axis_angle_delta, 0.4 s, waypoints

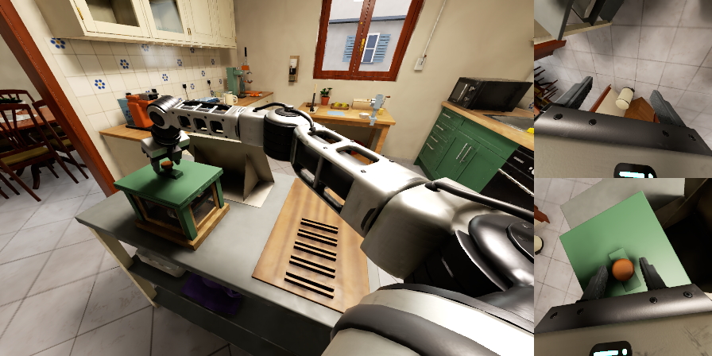R 695 -116 237, 51 12 -85, 25 -97 1, 56. L 407 331 369, 36 11 -93, -85 45 -27, 102. Base. Head -39 34. Camera 109 -55 520, 65 -52 -56, -63 -78 0

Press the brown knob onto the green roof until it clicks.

right position: -0.4 -0.1 0.5; rotation: -0.65 -0.65 0.38 0.1; gripper: 5.8
left position: 0.0 0.0 0.0
base: 0.0 0.0 0.0
head: 0.1 0.0
